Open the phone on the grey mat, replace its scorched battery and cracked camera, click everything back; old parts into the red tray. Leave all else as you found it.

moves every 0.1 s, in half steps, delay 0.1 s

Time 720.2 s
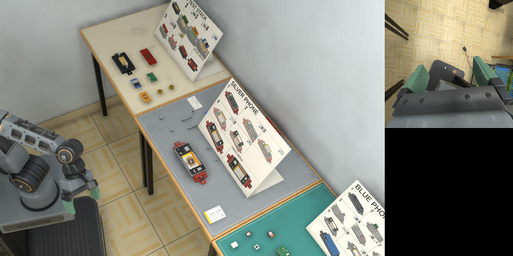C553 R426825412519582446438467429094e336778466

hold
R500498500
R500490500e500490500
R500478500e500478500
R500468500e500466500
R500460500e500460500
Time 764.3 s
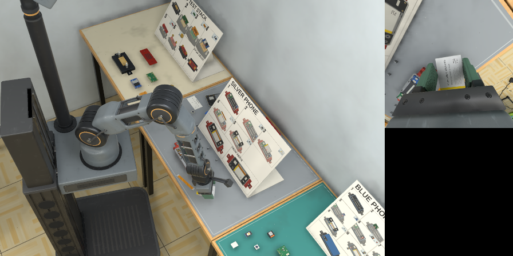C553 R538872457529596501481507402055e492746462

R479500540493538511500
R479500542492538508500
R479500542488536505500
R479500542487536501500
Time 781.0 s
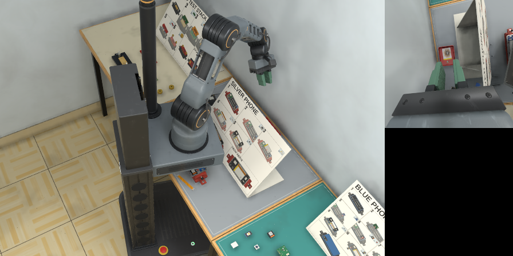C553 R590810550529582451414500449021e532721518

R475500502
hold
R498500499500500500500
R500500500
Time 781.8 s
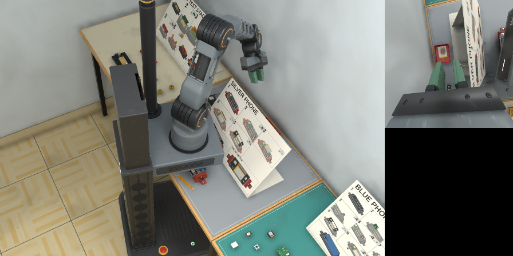C553 R584810550529582450414499449021e528721516

B462500501
B452500501
B444500501
B438500500
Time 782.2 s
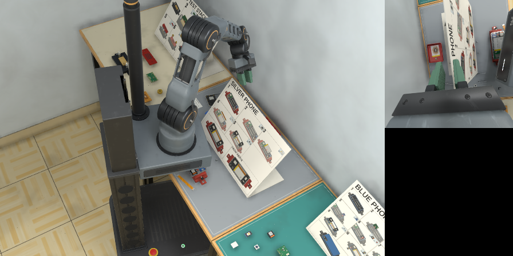C553 R567809546529582450414499449021e509721512

B433500500
B430500500
B431500501
B432500501
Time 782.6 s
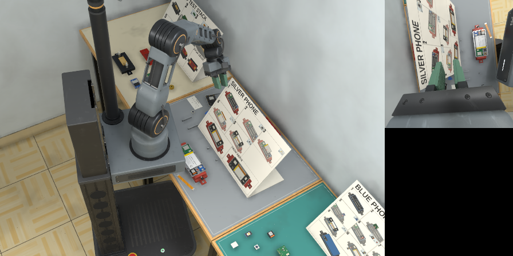C553 R540809539529582450414500449021e482721505

B435500501
B442500501
B451500501
B460500500
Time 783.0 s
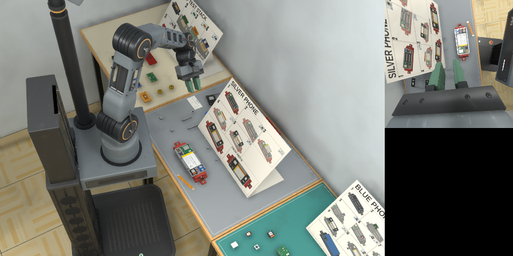C553 R515809533529582451414500449021e458721499

B471500500
B482500500
hold
hold
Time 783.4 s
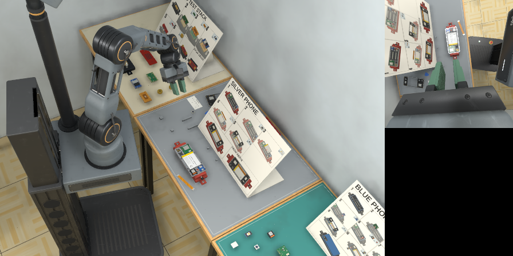C553 R504809530529582451414500449021e450721497

hold
hold
hold
hold
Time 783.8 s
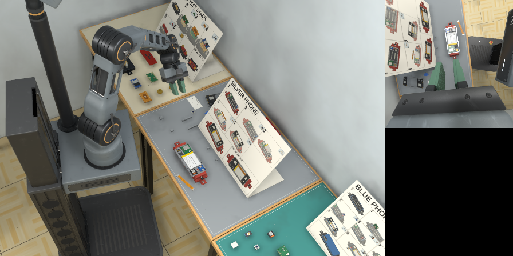C553 R505809530529582451414500449021e450721497

R508518510500494500500
R515540523500488500503
R523566539500478500500
R528580549500468500504
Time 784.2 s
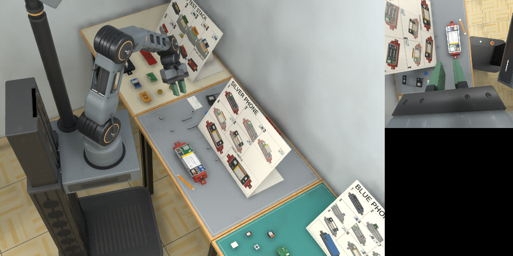C553 R507815533532582452417499444021e454723502

R530586551500464500500
R530586551502460501500
R528580549502460501500
R528578549502460501505
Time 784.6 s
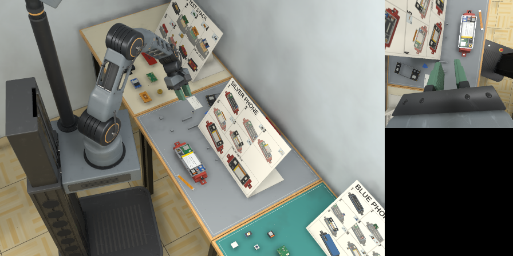C553 R513833544543582462435499424025e460732514

R527576548502460499500
R527576546502458499500
R527576546502458501500
R527578548502458501500
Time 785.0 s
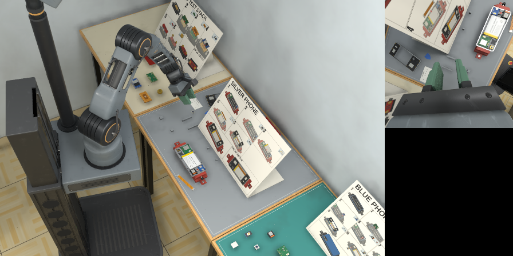C553 R519848553552582476458500409030e466741523

R527582553502460501500
R527584553502460501500
R528586551500462500500
R525584546501468498500
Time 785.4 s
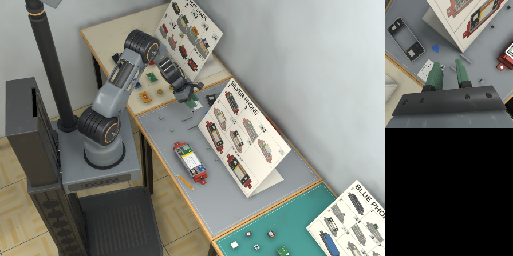C553 R524866564556582491485499401030e472755531

R520570534502476499500
R511550521502486501500
R506524510502494501500
R501508502
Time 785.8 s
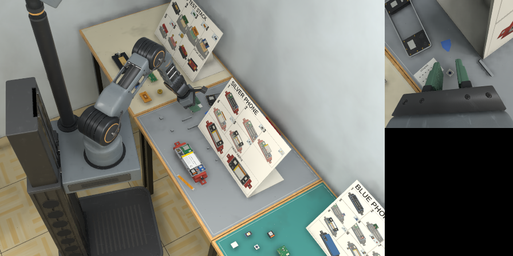C553 R528879570557582499500499400030e475765534

hold
hold
R500500500
R500500500500502500500
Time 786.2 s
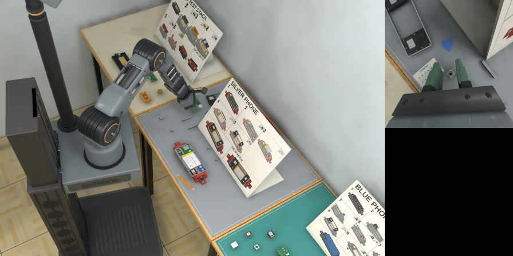C553 R528879570557582500500500400030e475765534

R500500500500510500500
R501498498500518500500
R499498498500522500500
R499500498500522500500
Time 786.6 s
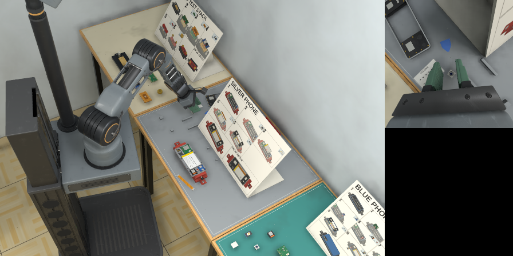C553 R528879570557582494490500401030e475766535

R499500498500522500500
R499498496500524500500
R501498498500524500500
R501498498500524500500
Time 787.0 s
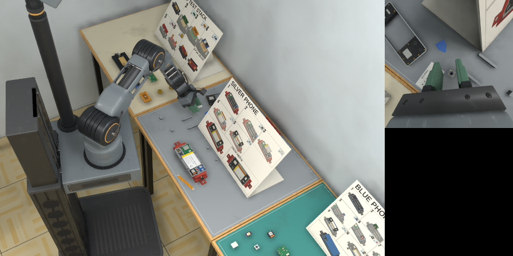C553 R528879569555582485473500404030e474767536

R499498498500524500500
R499498498500526500500
R497500497498530499500
R497500497498532499500
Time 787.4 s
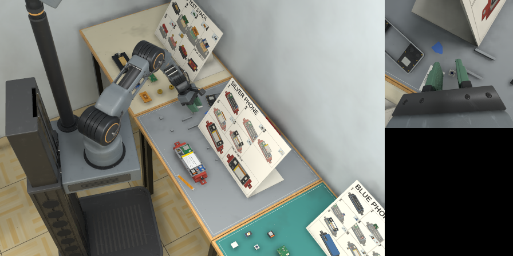C553 R527878569551582475455500411030e474770537

R497500497500534500500
R497498497500536500500
R497498497500534500500
R497500497500530500500
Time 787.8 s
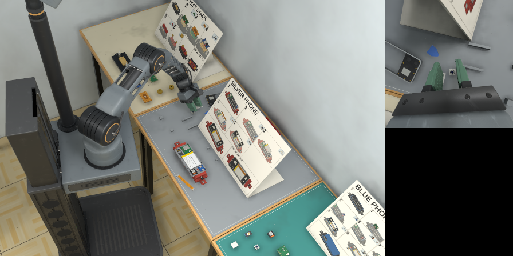C553 R526878568543582463435500424030e474774538

R497502497500524500500
R496504499500518500500
R496504499
hold
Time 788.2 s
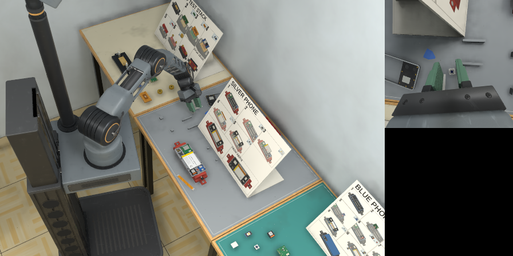C553 R525879568538582457425500434030e475777539

R500500500500500500500
hold
hold
R501514498500500500495
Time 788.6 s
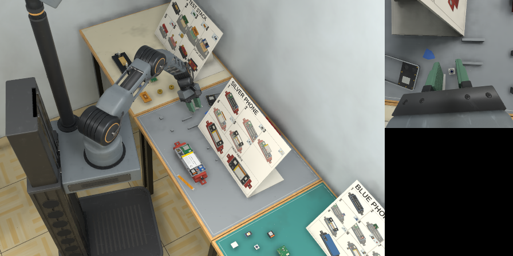C553 R525879568538582457425500434030e475777539

R499528498500502500493
R499532498
R500526500
R500518500
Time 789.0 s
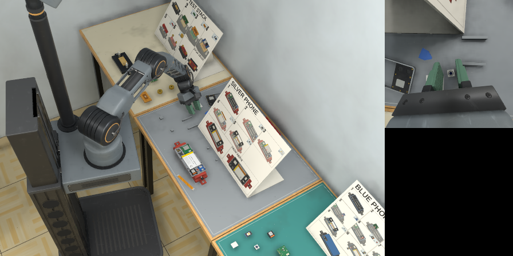C553 R525885568537582457424500435023e476782540

hold
hold
R500500500
R500496500500500500484
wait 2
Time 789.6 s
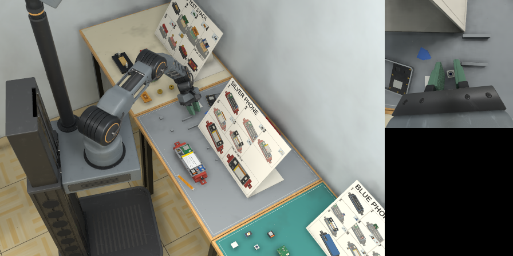C553 R525885568538582457424500435023e476782540

hold
hold
hold
hold
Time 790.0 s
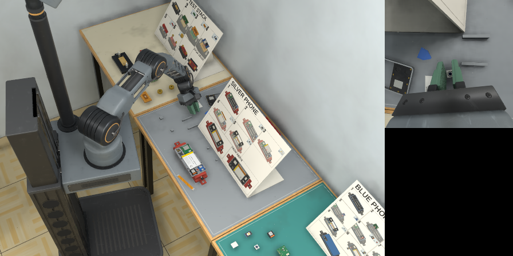C553 R525885568537582457424500435015e476782540

hold
R501486498
R498472493
R494466467500502500500
R486472436499504502500
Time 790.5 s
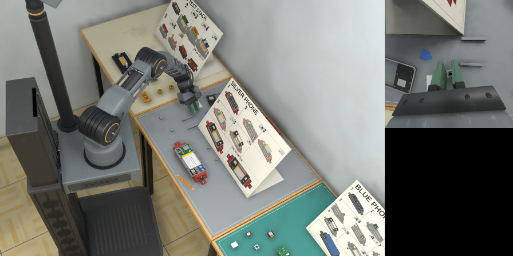C553 R525881565538582457424500435015e475776539

R480478410499506502500
R478482397498508499500
R476484388498510499500
R476484388500512500500
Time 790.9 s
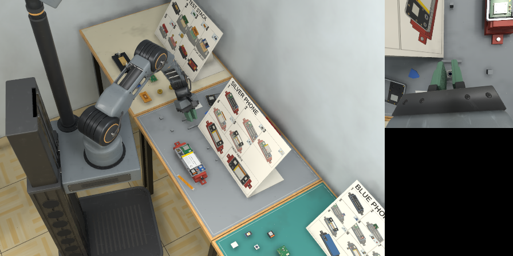C553 R520877545535582455421500439015e477763532

R476484388500512500500
R476486388500512500500
R475486390500510500500
R477488391498510499500
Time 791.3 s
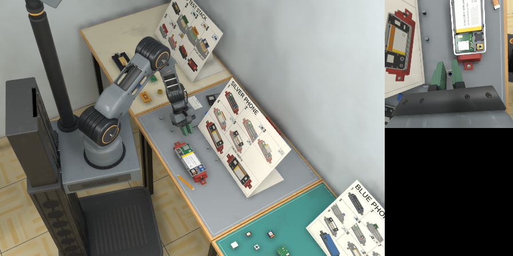C553 R516874522532582453416501445015e480753523

R478490395498508499500
R480496404500508500500
R486510436
R493524471
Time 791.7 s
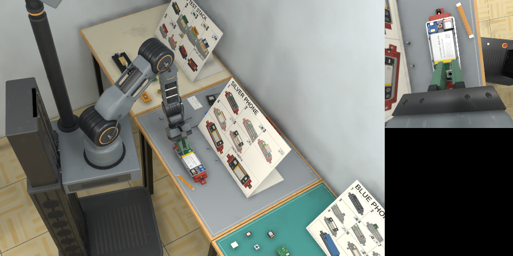C553 R512873503529583452414501449015e483749516

R498520493
hold
R500500500
hold
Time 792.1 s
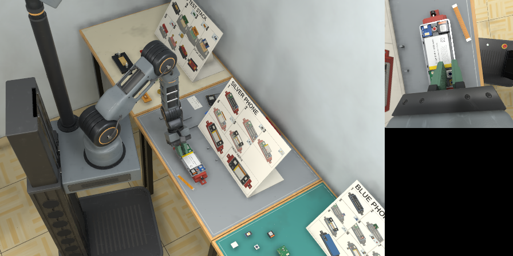C553 R511876502529582451414501449015e485751516

hold
R500504500
R500508500498500501500
R500508500
R500508500
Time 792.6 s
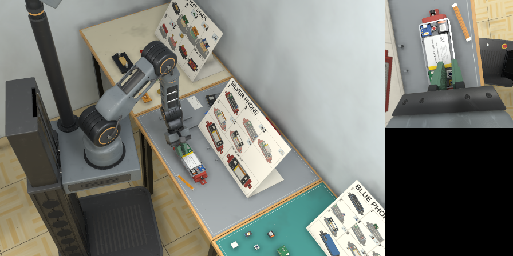C553 R511877502529582450414500449015e485752517

R500506500
R500506500
R500506500
R502508499
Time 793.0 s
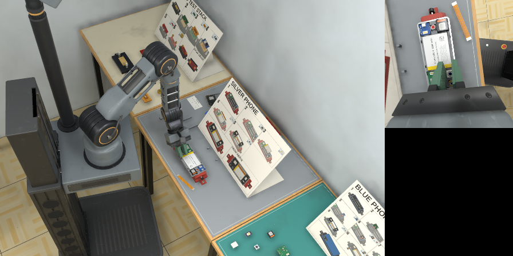C553 R511878502529582450414500449015e486753518

R502512499
hold
R502512499
hold
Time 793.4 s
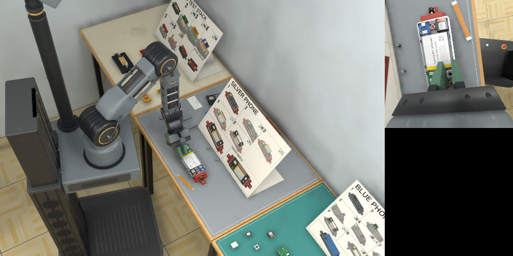C553 R511878502529582450414500449015e486754518

hold
hold
R502506499
R500500500500500500510
R500500500500502500506
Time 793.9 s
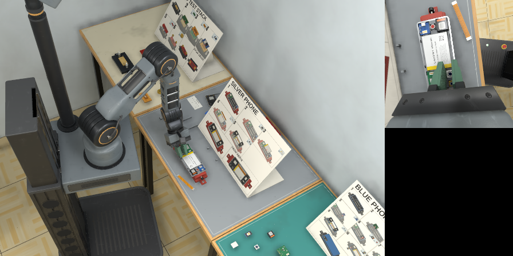C553 R511878502529582450414499449015e486754518

hold
hold
hold
hold
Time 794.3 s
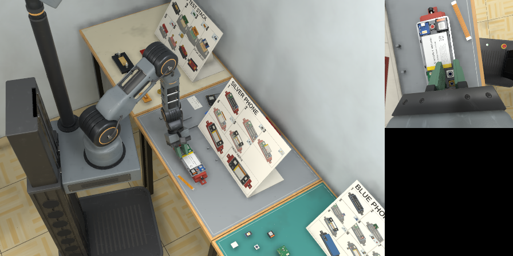C553 R511878502528582450413500450021e486754518

R500498500
R500486500
R501474498500498500500
R498472483500494500500
R497476464500490500497
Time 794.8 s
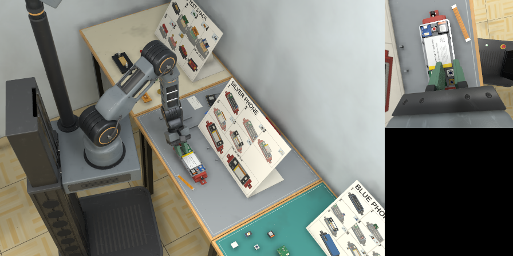C553 R511874501529582451414500448021e484750515

R496488445500486500500
R496498437500482500500
R496508437500480500500
R495512441500480500500
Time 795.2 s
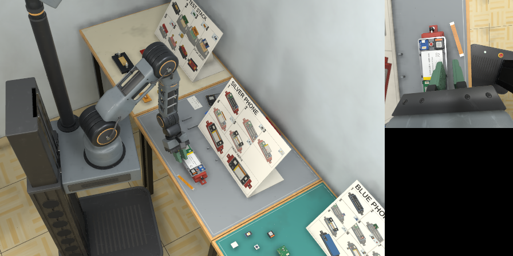C553 R510873489535582455421500438018e488747508

R495522447500482500500
R497530456500484500500
R497534472500488500500
R497530487500494500500
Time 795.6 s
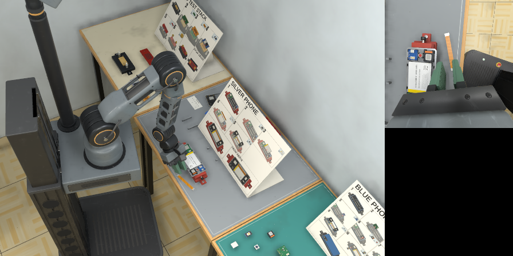C553 R510879479540582459429500430018e495753502

R499518496
hold
hold
hold
R501510502
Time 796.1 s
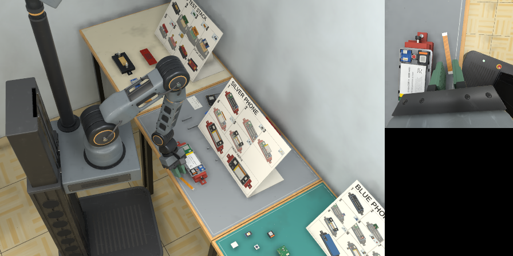C553 R510881479540582459429500429018e497756503

R501518502
R500520500
R500516500
R500510500
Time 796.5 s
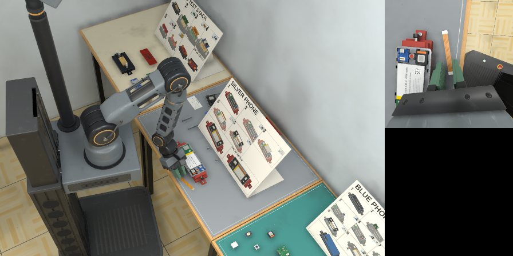C553 R510885479540582459429500429018e498759503

R500506500
hold
hold
R500500500500498500495
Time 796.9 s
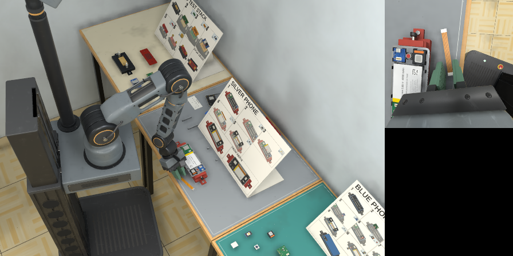C553 R510886479540582459429500429018e499760504

hold
R500500500500500500495
hold
R500500500500500500496
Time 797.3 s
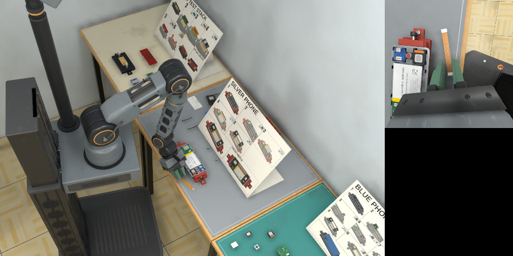C553 R510886479540582459430500429013e499760504

hold
hold
hold
R500486500500500500494
R502470501500502500494
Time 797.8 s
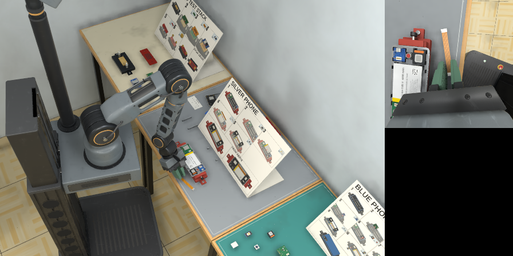C553 R510886479540582459430499429012e498759503

R502450507500506500494
R506440516500510500500
R517450538500512500500
R526470557500516500500
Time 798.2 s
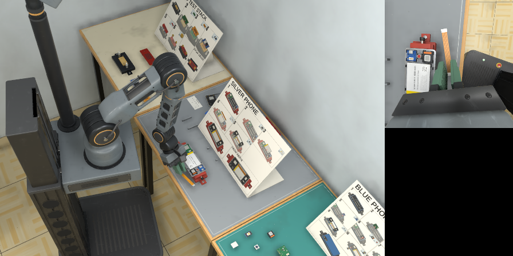C553 R511875481539582458426500432011e491748503

R533484573498518499500
R535492580500518500500
R534500581500518500500
R533506577500516500500
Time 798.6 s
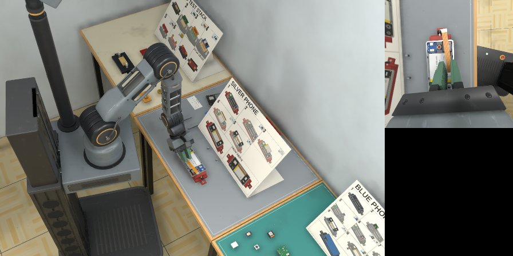C553 R517872497533582453418500442011e486748511

R521518553500512500500
R510528525
R503522505
hold
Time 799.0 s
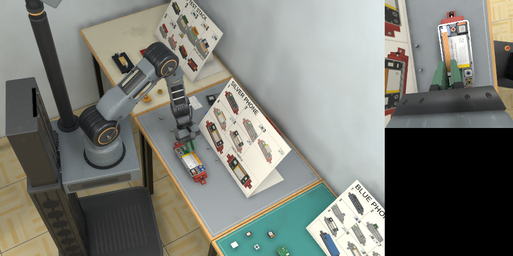C553 R521876506530582451415499448011e487754516

hold
hold
R500504500500502500500
R500506500
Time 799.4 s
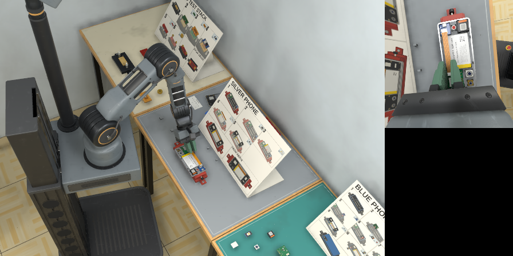C553 R521876506530582451415500448011e487754516

R501508498
R501506498
R500506500
R500504500500500500510
